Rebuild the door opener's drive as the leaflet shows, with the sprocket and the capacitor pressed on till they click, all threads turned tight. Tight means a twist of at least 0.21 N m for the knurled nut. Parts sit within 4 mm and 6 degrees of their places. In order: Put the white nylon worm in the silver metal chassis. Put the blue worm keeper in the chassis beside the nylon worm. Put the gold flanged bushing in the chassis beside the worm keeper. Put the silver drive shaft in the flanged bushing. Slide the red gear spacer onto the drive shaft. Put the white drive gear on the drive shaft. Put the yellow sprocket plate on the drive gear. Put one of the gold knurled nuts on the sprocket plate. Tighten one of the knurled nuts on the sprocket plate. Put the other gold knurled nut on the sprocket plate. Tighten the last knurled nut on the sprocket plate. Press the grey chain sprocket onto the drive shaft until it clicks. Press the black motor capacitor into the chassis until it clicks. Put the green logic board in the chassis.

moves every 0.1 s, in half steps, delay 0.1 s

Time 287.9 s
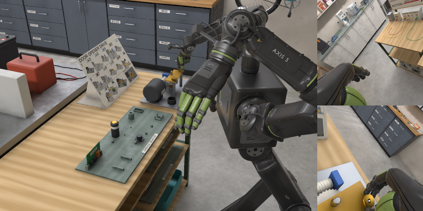C531 R528701693500600499494501600018t509530623i524562625m506565625r490543556l478541551e593615648 L518605417500600500573500568096t515512623i521394624m504394625r487393622l472396602e596597410

R500496500499548498500
R500498500500534500500t515532486
R499498498500522500500
R497496499500518500500
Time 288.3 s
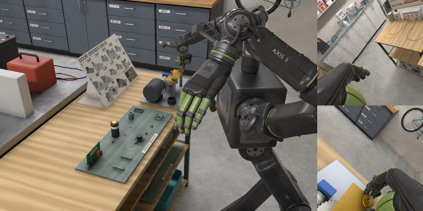C531 R529701694499600499527501596018t508531623i525562625m506563625r490543556l478541551e588618651 L518605417500600500574500568096t515512623i521394624m504394625r487393622l472396602e596597410

R496498501500518500500t516532487i496485495m499486494
R496498501500520500500
R497498499499524498500t518532486
R497498499499530498500
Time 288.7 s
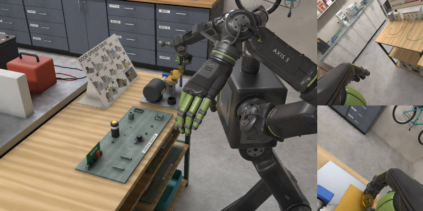C531 R529701694499600500539501592017t508531623i524563625m505563624r490543556l478541551e585619652 L518605417500600500574500568096t515512623i521394624m504394625r487393622l472396602e596597410

R496498501500526500500t520532486i497484494
R499498498500490500500
hold
hold
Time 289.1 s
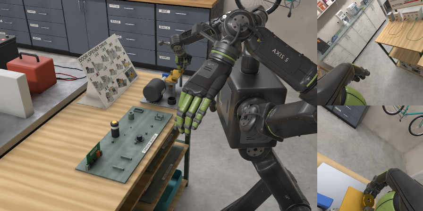C531 R529701694500600500547500588019t514530624i524563625m505564625r490543556l478541551e584620652 L517605417500600500573500568096t515512623i521394624m504394625r487393622l472396602e596597410

Rt511533486
hold
Rt507521493i498490497m500491497
Rt501504499i500498499m500498499
Rt500498500i500502500m500502500
